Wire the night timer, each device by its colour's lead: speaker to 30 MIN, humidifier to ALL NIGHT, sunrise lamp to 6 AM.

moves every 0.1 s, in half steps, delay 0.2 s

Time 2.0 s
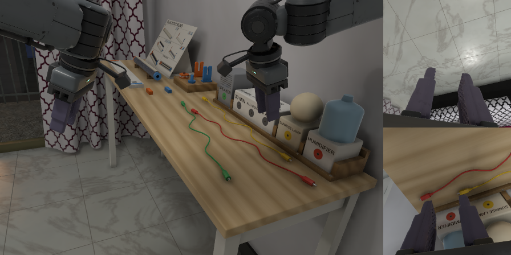C525 R548565403530594517464494593032e616485395 L436568379463593500496499400032e431488300

R469536478498480488500 L481524458502496508500
R485518490496490493500 L492512482502496503500
R496506497499496498500 L498504492
R500500500
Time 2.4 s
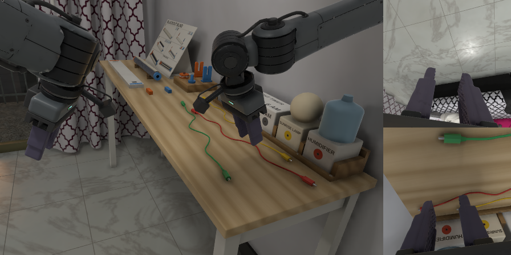C525 R541574397537590521450500587032e603491396 L431574368458591500500500400032e429485295

hold
hold
B501501498
B502503493
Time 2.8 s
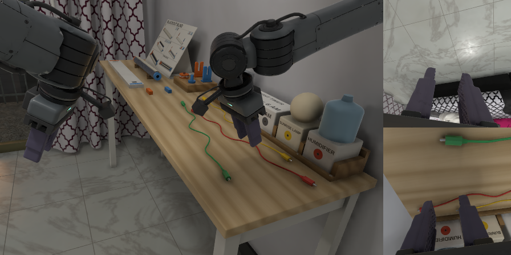C525 R541574397537591522450500586032e603490397 L431574368458591500500500400032e429485295

B504505487
B506507480
B508510473
B510513466
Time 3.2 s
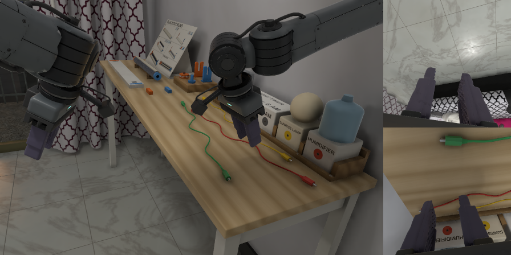C525 R540574397538591520454500589032e603490394 L430574374458591502495500400032e425485299

B512515460
B514517455
B516519450
B518521444
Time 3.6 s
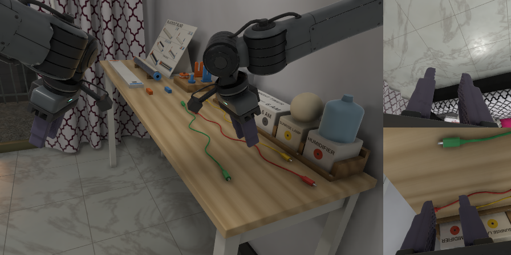C525 R539574397539591515464500593032e601490386 L426574386458591507484500401032e413485314

B519522439
B520524435
B522525431
B523526428
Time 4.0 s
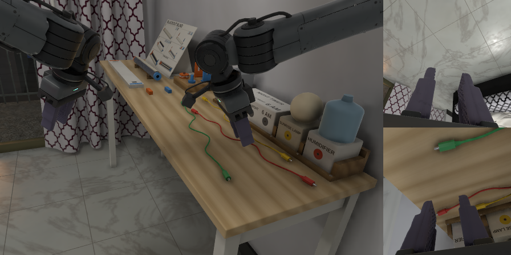C525 R537574397542591508482500598032e596490375 L424574407460591514466500406032e397485339

B524527425
B524528423
B525529421
B526530419
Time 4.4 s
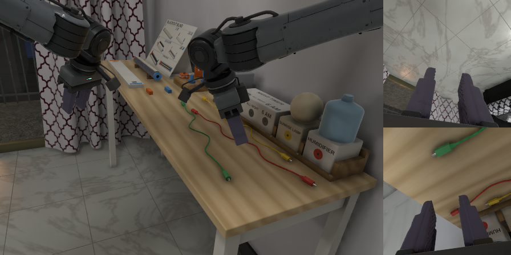C525 R534574397542591497509500600032e587490363 L428574437465591524443500418032e385485374

B527530418
B526529418
B526529419
B526529419
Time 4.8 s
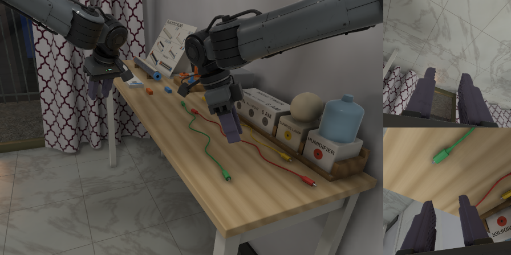C525 R532574399540591487531500595032e573490352 L437574461472591531426500433032e381485413

B525529421
B524528423
B524527426
B523526428
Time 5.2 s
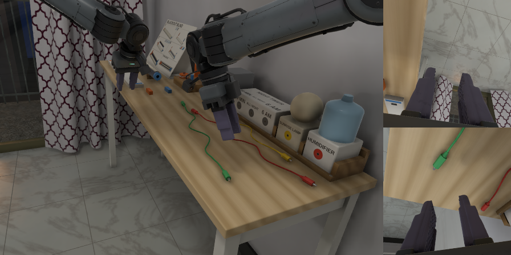C525 R530574401535591477556500583032e559490345 L455574486481591538410500456032e388485452

B522525431
B520524436
B518522441
B517520445
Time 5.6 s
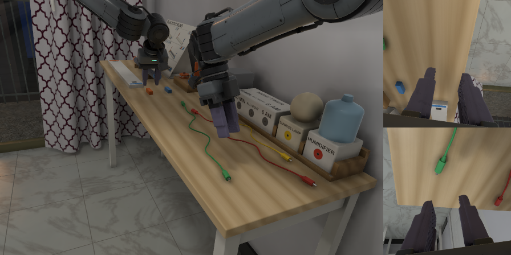C525 R529574402530591471570500571032e545490342 L472574500489591541404500473032e401485483

B516518450
B514516456
B511514462
B509512468
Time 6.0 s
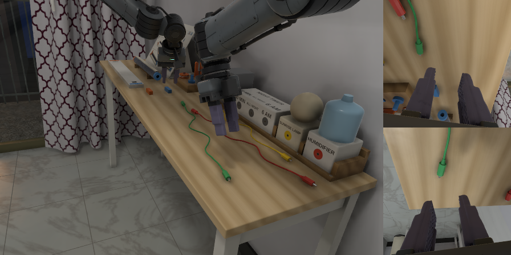C525 R528574404525591466580500559032e534490342 L487574510495591542401500489032e414485504

B508510475
B506508481
B504505487
B502502494
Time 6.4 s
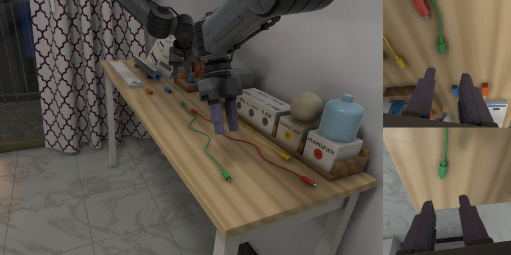C525 R528574405522591464585500552032e529490342 L497574514499591542400500498032e423485514

hold
hold
hold
L500500500
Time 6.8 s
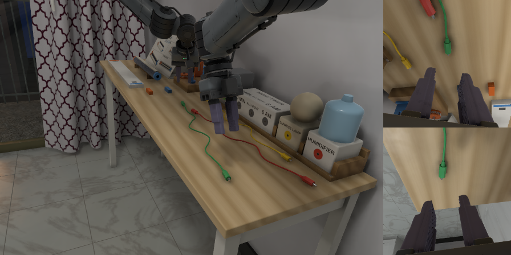C525 R528574405522591464586500552032e528490342 L497574514499591542400500498032e424485515

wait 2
R500502500 L500502500
R500514500e500514500 L500514500e500514500
R500530500e500530500 L500530500e500530500
R500540500e500540500 L500540500e500540500
R500542500e500542500 L500542500e499542498
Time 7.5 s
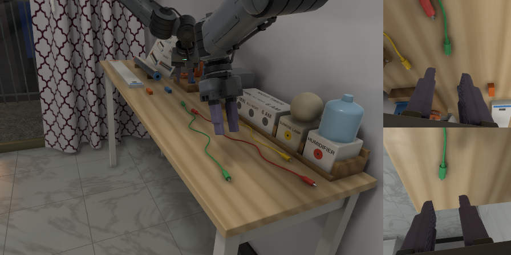C525 R528576405522591464586500552032e528494342 L497576514499591542400500498032e424488515

R500538500e502540499 L500538500e499540503
R500524500e502528499 L500524500e500528504
R500508500
hold
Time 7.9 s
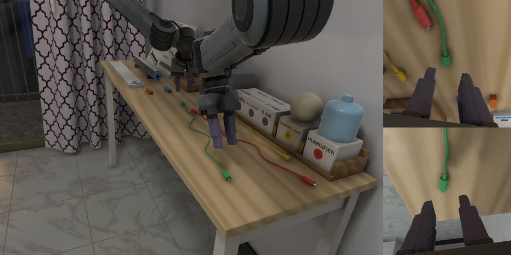C525 R528585405522591464586500552032e528502342 L497585514499591542400500498032e424497515

hold
L499502498
hold
R500502500500502500500 L501504502500498500500
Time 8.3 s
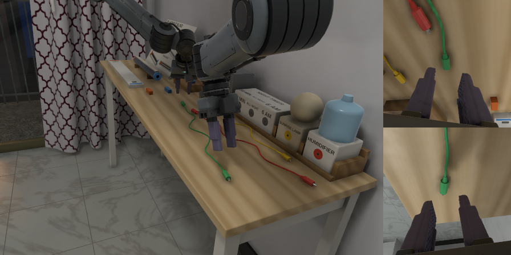C525 R528585405522591464586500552032e528502342 L497585514499591542400500498032e424497515

R501510497500506500500 L501510506500494500500
R503522494500514500500 L500522513500488500500
R505536488500526500500 L503538521500478500500
R508546485500530500500 L504548528500472500500
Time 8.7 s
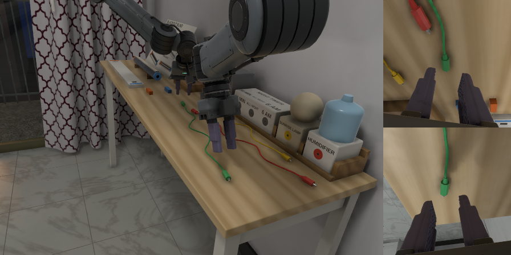C525 R528589404519591462590500544032e526503343 L497589516496591542400500491032e424498512

R508548482500528500500 L501548527500476500500
R507546483500522500500 L499544523500484500500
R504536486500512500500 L498534517500492500500
R503524489 L500520512
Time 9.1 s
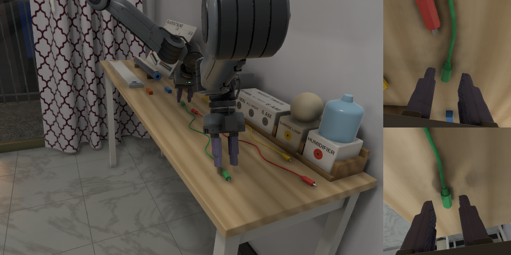C525 R530598400511590459596500527032e516505345 L497599521489591541403500476032e428503501

L500508504
R500502500
L500500500
R500500500500500500468 L500500500500500500468
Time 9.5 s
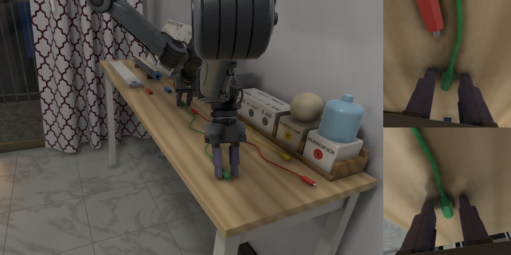C525 R530601399511590459597500526032e515506346 L497601523489591541403500475032e429504500

hold
hold
hold
hold
hold
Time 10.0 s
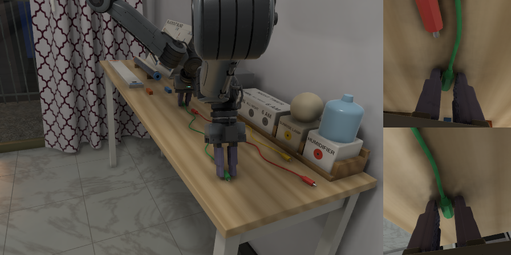C525 R530601399511590459597500526014e515506346 L497601523489591541403500475014e429504500

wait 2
R502492508502494499500 L501494502500504500500
R502484517504488498500 L504488503500506500500
R505472529505480497500 L508478502499512498500
R509464541505474497500 L510468501498518496500
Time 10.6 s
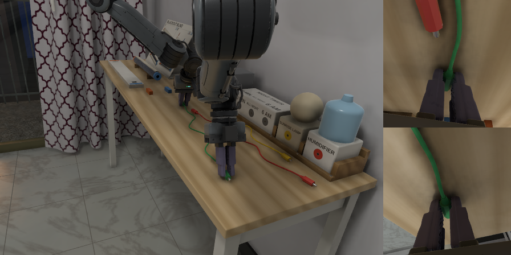C525 R530600401513591461595499530014e517505345 L498600523490591541403500477014e428503501

R511464553507468496500 L514468504500522496500
R509470563507466496500 L517472507500524496500
R510480569506466494500 L520478507499526494500e481486519
R509488575509466495500 L519486506497526495500e482488517
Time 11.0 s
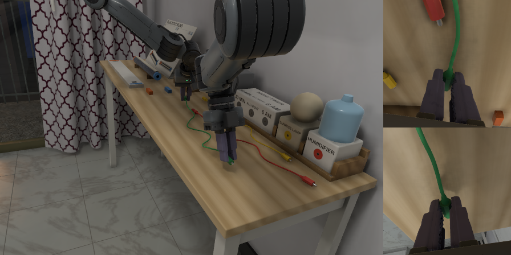C525 R532592412524592470586494551014e527504348 L501593524500591541400503493014e424501505

R509494579509466495500 L519490506498526496500e485492510
R509498579507466496500 L521492505499526494500e488492507
R512498580507466496500 L522494506499526494500e489492508
R508498582509466495500 L522496506497526495500e491492509
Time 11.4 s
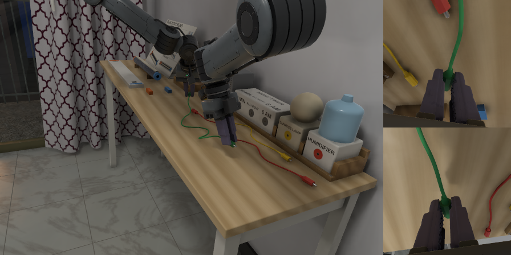C525 R535590429535592483569488572014e534504358 L505591525512591539401507513014e420498508

R508498582509464495500 L521496505497526495500
R510496581507464496500 L521496505500526496500
R509496579507466496500 L521498505500526496500
R507498580509466495500 L521498505497526495500
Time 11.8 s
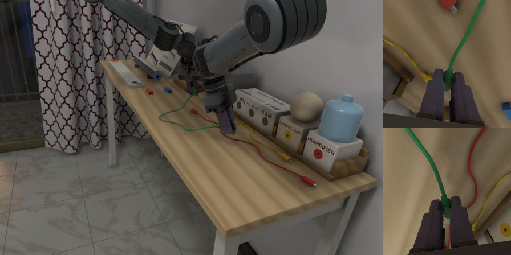C525 R536590445540591497549482585014e538504369 L509590526521591535405510531014e418496510

R508498582509466495500e520490549 L521498505497526495500
R506496583509466495500 L521498505497526495500
R508496582507466496500 L523496505497526495500
R506496579507466496500 L519496506500526496500
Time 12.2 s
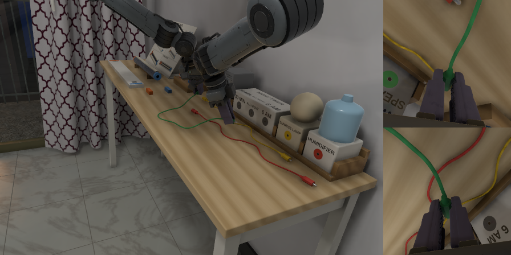C525 R538590464543589513524475594014e541502380 L514589527531591529414514549014e418495514

R505496577509466495500 L516498505500524496500
R506496570507470496500 L516500500498520496500
R503498551505478497500 L512498500499512498500
R501498531504486498500 L505498502499506498500
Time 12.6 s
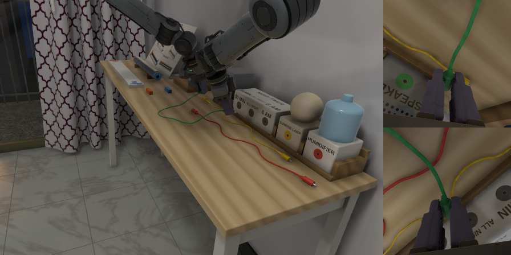C525 R540589481540587529498469595014e542499390 L518589528539590521425517564014e419494517

R500500513 L502500499499504498500
hold
hold
R499500498500500500500
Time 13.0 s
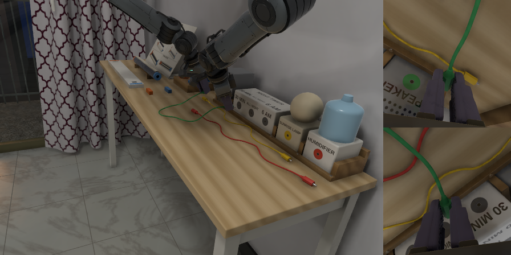C525 R540588488538586534489467594014e542498392 L520589528541589519429519568014e419493518

hold
hold
R502502504500496500500 L504502498500504500500
R501502511500490500500 L509504495500510500500
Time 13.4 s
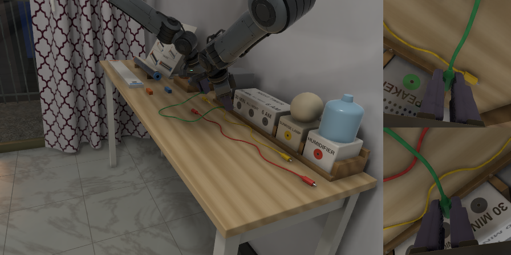C525 R540589487538586534489467594014e542498392 L520589528541589519429519568014e419493518

R502504520500482500500e509490513 L516506491500518500500
R501508527500476500500e511488519 L523506488500524500500
R501510531500470500500 L528508485500530500500
R502510533500470500500 L529508482500532500500
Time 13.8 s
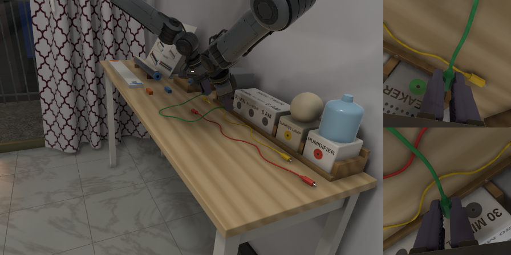C525 R540590491534586539477467592014e544497395 L523590526543589514438518576014e422494520

R507508530500474500500 L529508486500526500500
R513506527500480500500 L529506495500520500500
R518502520500488500500 L527504504498512501500
R519500515 L523500508
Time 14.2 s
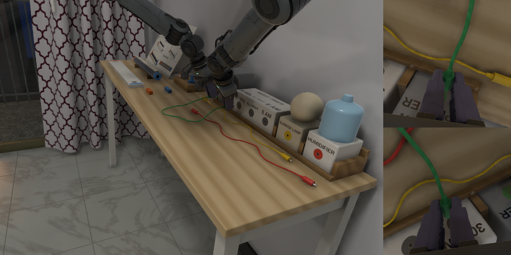C525 R542592498526586545459468585014e544494400 L530592523545589505455518587014e429495522

R519500510 L519498510500500500500
R518500508 L516500509
R518498508 L518498508
R521496509 L521496509
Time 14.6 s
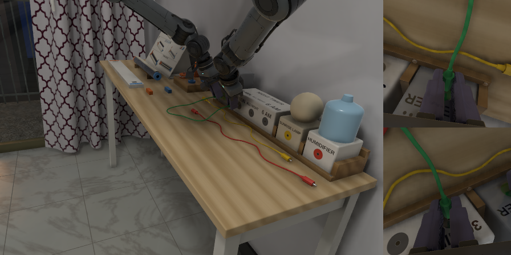C525 R546592501525586545458468585014e544493402 L534592525545589503456518588014e433496522

R525494512 L523494513
R531492515502502499500e505490513 L529492516
R537490518e506488515 L535492518
R543490520e503490514 L536490519
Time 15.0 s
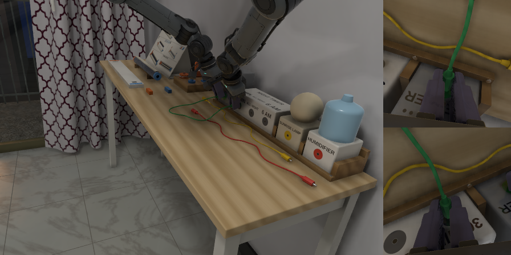C525 R547592501523587544458468585014e545492404 L536592526543590503456518588014e437496522

R541490521e501494511 L536490519
R532490517 L532490517
R514494508 L515494510
R497498499 L498498501
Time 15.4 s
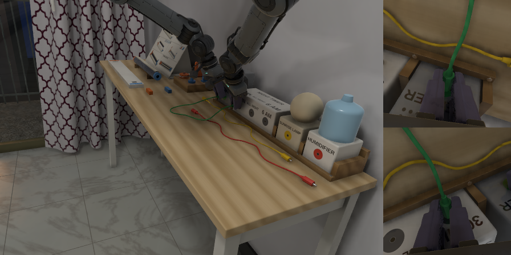C525 R548592502522587544458468585014e545491405 L536592526542591502457518588014e438496522

R495498498 L495498498
hold
R497498499 L497498499
hold
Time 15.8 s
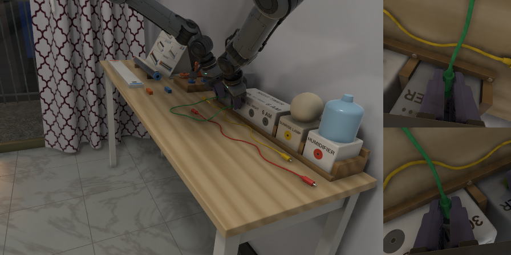C525 R548592501525586545458467585014e544493404 L536592526545589504456518588014e435496522

L500500500500500500500
hold
hold
hold
R496498500500500500518 L498500501500500500518
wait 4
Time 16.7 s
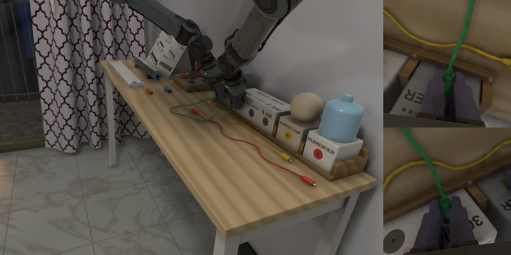C525 R547592502525586545458467585025e544493404 L536592526545589503456518588015e435496522

hold
hold
R500494496500502500500 L495492498500496500500
R496484489497506499500 L487480498501492502500
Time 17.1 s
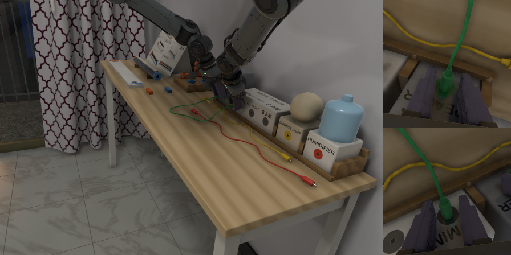C525 R547592501525586545458467585032e544493403 L536592526545589504456518588032e435496522

R498474471496514500500 L481472494502482504500
R502468453494520501500 L477468492502472504500
R513476432491522500500 L479476482502468504500
R524486419491524500500e523506437 L480486477502466504500
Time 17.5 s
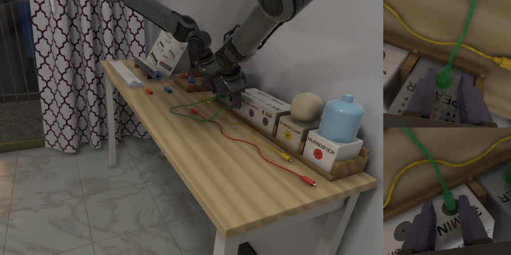C525 R547586494529587539469471590032e547494396 L531586525541590512442516580032e429495521

R532494412493526499500e521504434 L481490474502466504500
R534494411493524499500e516506432 L482492471503464505500
R532496412492524502500e509506433 L481496469503464505500
R531496410492526502500e506504435 L482496471502466504500
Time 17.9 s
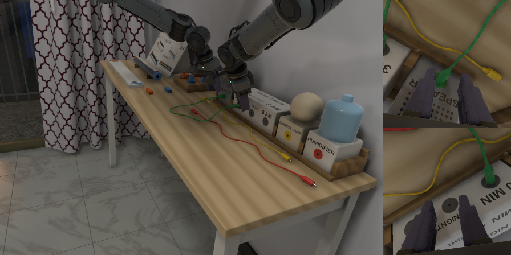C525 R553584477535589529484475596032e552495381 L528584520534591522424513564032e426497514

R530496413491526500500 L481496474502466504500
R529498411491524500500 L481498474503464505500
R531500410491526500500 L481500474503464505500
R532502412491528500500 L483502473503466505500
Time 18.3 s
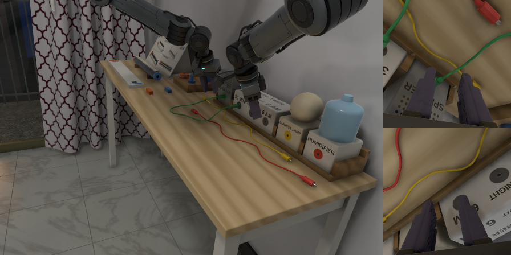C525 R560583456538591516503482598032e552496366 L523583513524592531409510541032e427500511

R530502413491528500500 L481502474503466505500
R529502411491526500500e487498448 L482502476503464505500
R528504410491528500500e487496450 L482504476503464505500
R531506410491528500500 L484506475502464504500
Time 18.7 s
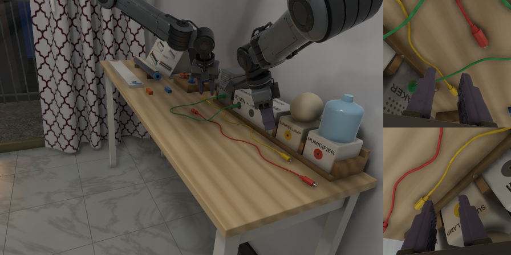C525 R567583436539592501524488596032e549496353 L519583507511592538401505515032e434501511

R527506412489528501500 L481506474503466505500
R526506410489530501500 L481506474503466505500
R526506418491528500500 L484506475502466504500
R523506426491524500500 L484506475502468504500
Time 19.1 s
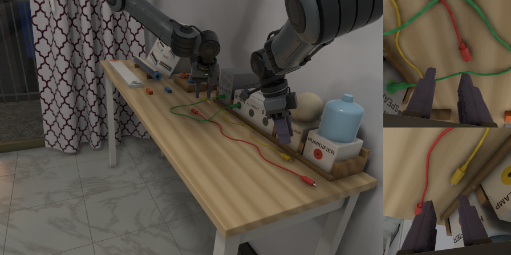C525 R574585414537592484548496588032e543497343 L515585501496591541401502485032e443503510

R517504443493518499500 L488504482502476504500
R510502465496510500500 L493502490502486504500
R506500485497504499500 L495500496499492503500
R501500497500502500500 L499500498
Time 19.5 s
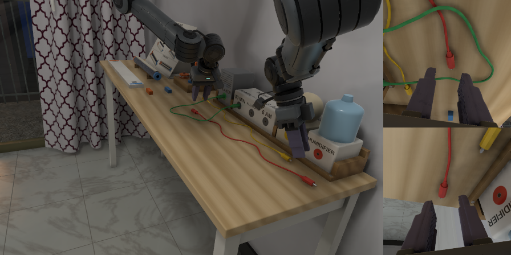C525 R577585403534591476557500582032e538497338 L512586497488591540405500470032e448504508

L499500498500500500500
hold
hold
R500500500
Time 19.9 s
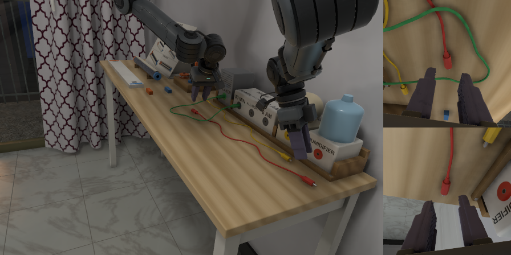C525 R577585403534591476558500581032e538497338 L512586497487591540405500468032e449504508

hold
L503500501
hold
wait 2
R502504499500502500500 L501502502500496500500
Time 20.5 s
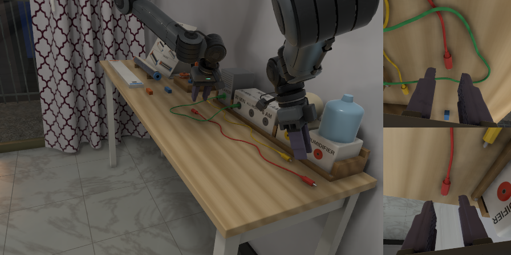C525 R577585403534591476558500581032e538497338 L512586497487591540405500468032e449504508

R504508498500506500500 L501504502500490500500
R505514497500512500500 L500506504500482500500
R507520496499518498500 L501508506500476500500
R509526495499524498500 L501512506500472500500
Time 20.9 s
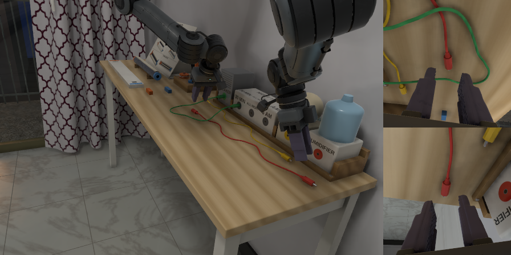C525 R578587402533591474562500578032e537498339 L512586498484591539408500461032e449505506

R510530493500526500500 L500518509500472500500
R509532491500526500500 L496528514500480500500
R511532492500524500500 L491540516500490500500
R511532492500518500500e504506525 L486544517
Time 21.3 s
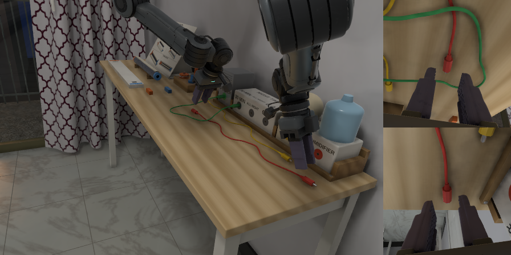C525 R580594401528591468576500565032e535501345 L512591500476591535417500444032e451507499

R509530491500510500500e511502519 L488542516
R507524492500504500500 L493534513
R506516494 L493524508
R503508496 L497512506
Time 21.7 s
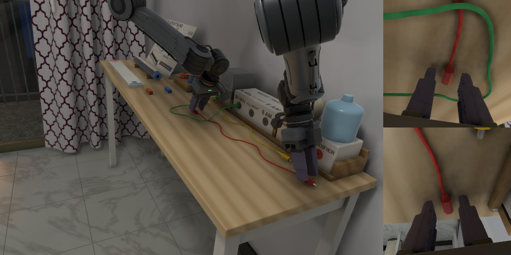C525 R582601399524591465582500557032e536502350 L510601503476591534418500443032e449508491

hold
L500500500
R500500500500500500468 L500500500500500500469
hold
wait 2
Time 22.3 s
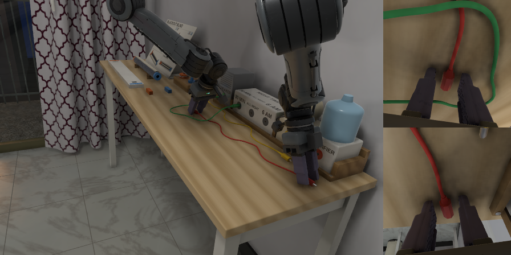C525 R582601399524591465582500557032e536502350 L509601504476591534418500443032e449509490

hold
hold
hold
hold
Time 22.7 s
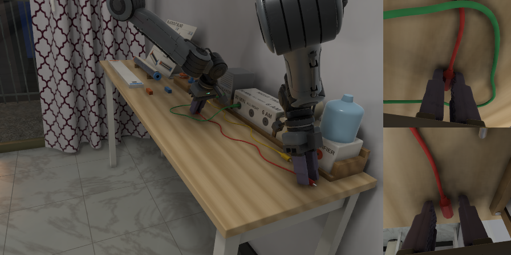C525 R582601399524591465582500558028e536502350 L509601504476591534418500443014e449509490

hold
hold
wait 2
R500492500500498500500 L504488495500504500500
R501480502500494500500 L510474490500510500500
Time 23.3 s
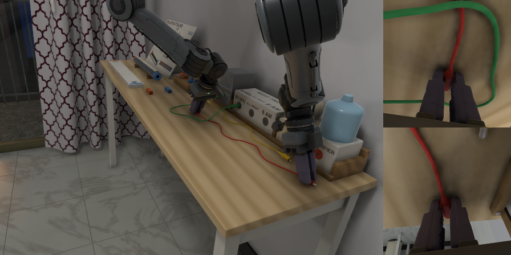C525 R582601399524591465582500558014e536502350 L509601504476591535418500443014e449509490

R501466502500488500500 L518458490501520497500
R501452502500484500500 L521448493501530497500
R500454504500480500500 L520454491499534498500
R498462505500476500500 L526468488499536498500
